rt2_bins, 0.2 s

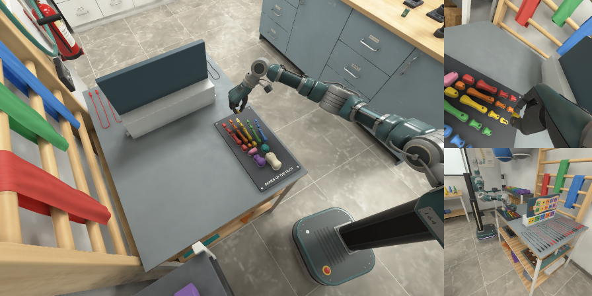R 409 -679 889, 0 7 -100, 100 9 1, 2, tips 14 33 125, 16 57 126, 6 44 70, -10 41 62, -21 40 57. Base. Camera 666 -88 1692, -13 -46 -88, -95 31 -2

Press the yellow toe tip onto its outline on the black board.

0 128 126 127 128 128 128 255 128 128 128 128 128 128 128 128 128 128 128 128 128 128 128 128 128 128
